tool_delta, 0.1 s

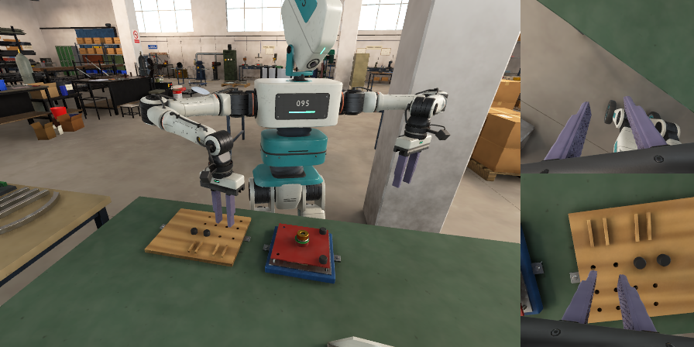R -110 477 649, 1 100 0, -89 0 46, 34. L 507 403 783, 0 100 0, -85 0 -52, 54. Base. Camera 539, 0 43 90, 100 -1 0

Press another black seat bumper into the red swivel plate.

R519543508499500500500 L500500499500500500500 B500500500
